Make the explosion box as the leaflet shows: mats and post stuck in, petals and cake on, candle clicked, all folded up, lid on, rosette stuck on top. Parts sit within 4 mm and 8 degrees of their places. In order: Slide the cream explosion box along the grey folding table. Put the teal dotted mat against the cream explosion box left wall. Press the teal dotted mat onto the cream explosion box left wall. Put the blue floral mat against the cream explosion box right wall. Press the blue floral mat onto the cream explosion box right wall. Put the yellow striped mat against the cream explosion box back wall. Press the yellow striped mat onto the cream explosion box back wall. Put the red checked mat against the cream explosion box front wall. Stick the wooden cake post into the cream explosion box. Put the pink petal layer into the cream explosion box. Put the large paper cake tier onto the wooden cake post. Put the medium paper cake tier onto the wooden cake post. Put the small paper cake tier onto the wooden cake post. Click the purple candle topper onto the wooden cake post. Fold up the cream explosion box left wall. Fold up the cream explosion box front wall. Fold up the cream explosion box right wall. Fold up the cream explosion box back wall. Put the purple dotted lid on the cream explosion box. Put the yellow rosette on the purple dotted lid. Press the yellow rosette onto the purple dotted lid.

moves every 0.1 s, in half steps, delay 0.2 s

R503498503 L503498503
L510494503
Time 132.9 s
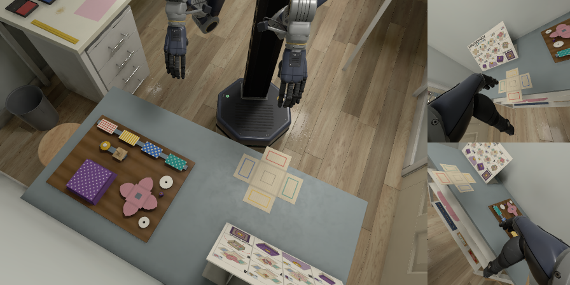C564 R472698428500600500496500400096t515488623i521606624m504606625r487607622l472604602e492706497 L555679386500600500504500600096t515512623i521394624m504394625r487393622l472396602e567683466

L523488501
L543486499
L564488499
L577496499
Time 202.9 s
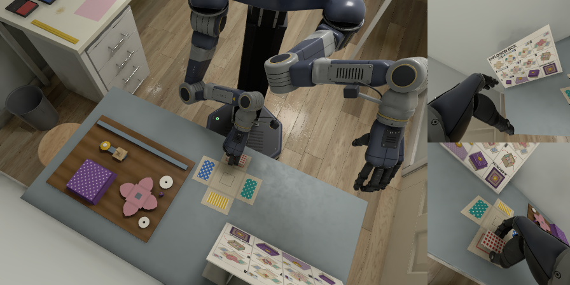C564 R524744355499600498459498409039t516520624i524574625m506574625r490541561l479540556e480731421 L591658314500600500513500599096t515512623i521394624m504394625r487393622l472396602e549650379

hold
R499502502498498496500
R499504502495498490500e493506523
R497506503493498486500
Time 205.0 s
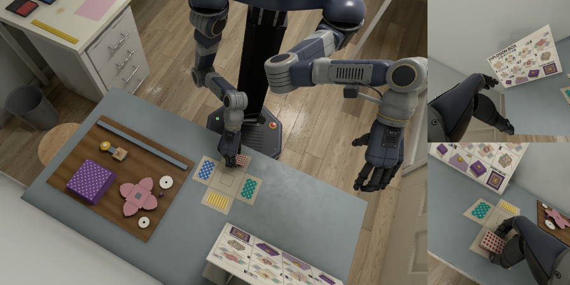C564 R524749355521597489462498407042t515518624i524575625m506575625r490541561l479540556e490737447 L591658314500600500513500599096t515512623i521394624m504394625r487393622l472396602e549650379

Rt500499500i500501500r500499503
hold
R502492504502500501500r500500502l500500501
R504486508503500505500r500500502l500499501
R507490514505500512500
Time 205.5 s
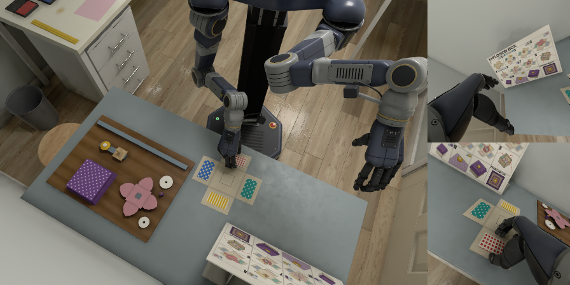C564 R524749355521597489462498407046t515516624i524577625m506578625r491540564l479540558e490737447 L591658314500600500513500599096t515512623i521394624m504394625r487393622l472396602e549650379

R510498519506500518500l500499501
R510500522507500519500
R512500520507500519500
R510502519509500518500
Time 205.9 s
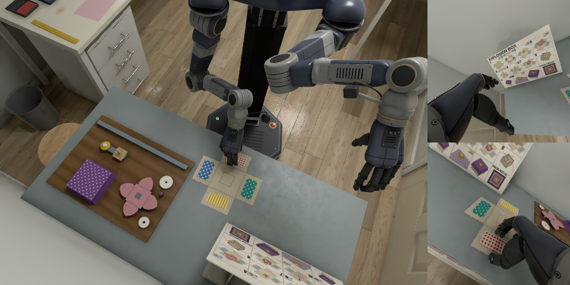C564 R525747357513599492462498407046t515516624i524577625m506578625r491540566l479539559e484736439 L591658314500600500513500599096t515512623i521394624m504394625r487393622l472396602e549650379

R509504518507500516500
R505510510e494496482
R502514504
R500510503
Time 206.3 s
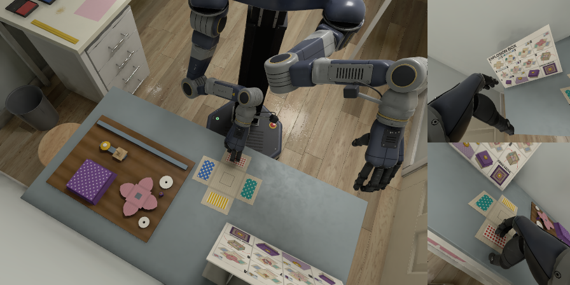C564 R527748361500600498463498407046t515516624i524577625m506578625r491540566l479539559e482734430 L591658314500600500513500599096t515512623i521394624m504394625r487393622l472396602e549650379

hold
R500492503
R500480503i499500501m500500501
R499472502
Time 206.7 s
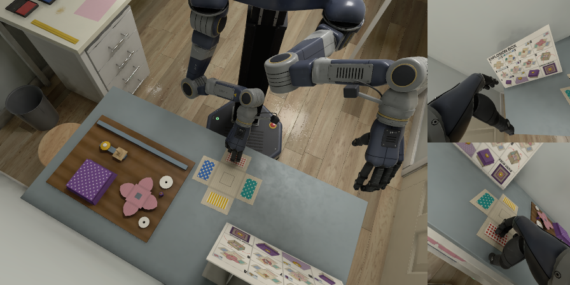C564 R527749362499600497463497407047t515516624i524578625m506578625r491540566l479539559e481734431 L591658314500600500513500599096t515512623i521394624m504394625r487393622l472396602e549650379

R500474503
R500482503
hold
hold
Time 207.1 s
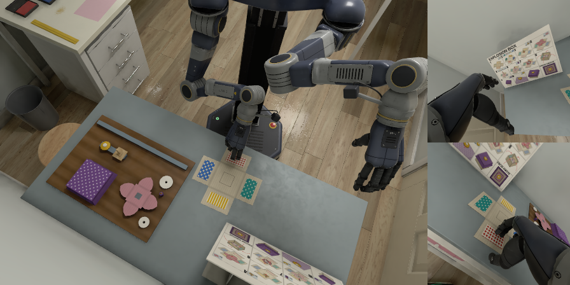C564 R527744362499600498463498407047t515516624i523578626m506578626r491540566l479539559e481733426 L591658314500600500513500599096t515512623i521394624m504394625r487393622l472396602e549650379

hold
Rt500499501i500502500m500499499
Rt500493501i499509501m499490495
Rt500483501i496518501m499474480
Rt500477499i495520499m499468461
Rt500479498i494518497m500479461
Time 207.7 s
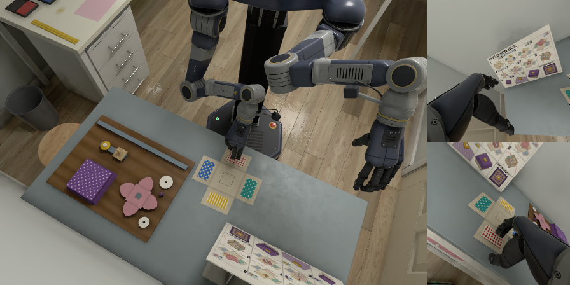C564 R527744362499600498463498407049t515514625i523581626m506575624r491540566l479539559e481732426 L591658314500600500513500599096t515512623i521394624m504394625r487393622l472396602e549650379

Rm501492475
Ri497505498m501499488
Rm501499494
Rm500500496
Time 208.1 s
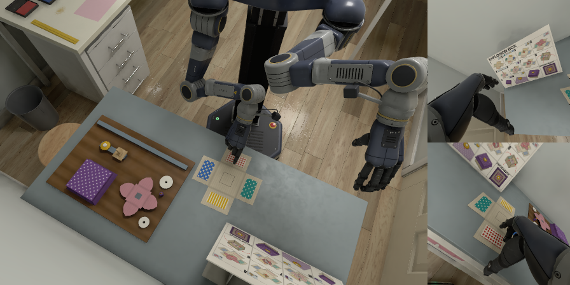C564 R527744362499600498463498407070t515489623i517604624m506544581r491540566l479539559e481732426 L591658314500600500513500599096t515512623i521394624m504394625r487393622l472396602e549650379

Rm500500498
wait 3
R499498502t500502501i500498501
R486490501t500514501i500485501
R469482500t500516501i500482498
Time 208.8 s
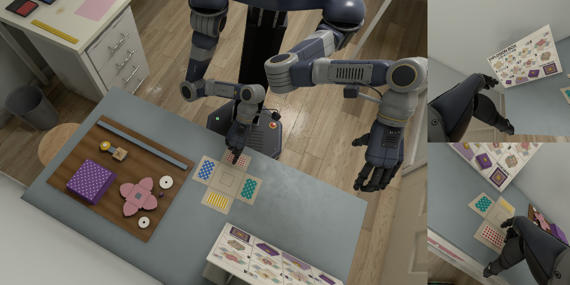C564 R527744362499600498463498407071t515488623i515605624m506544575r491540566l479539559e481732426 L591658314500600500513500599096t515512623i521394624m504394625r487393622l472396602e549650379

R443476499502502501500t500512501i500486496
R422472500i500488484e483502530
R408474498500502500500i501489485e484504541
R402478498500502500500t500499497i501491489e491506545
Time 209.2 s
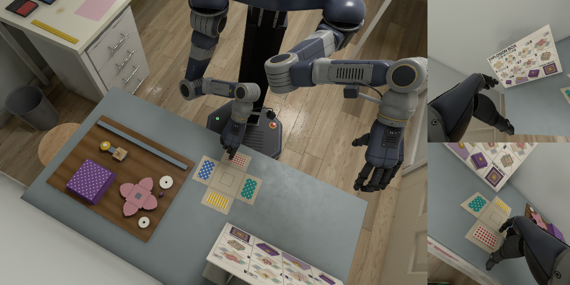C564 R520740361499600498462498407048t515502626i515587622m506544575r491540566l479539559e479733428 L591658314500600500513500599096t515512623i521394624m504394625r487393622l472396602e549650379

R399480499500504500500t500504494i501491497e493504539
R399482499t500509487i501494500e491502529
R398484497t501512484i501495500
R398484497499502502500t501510487i501497500
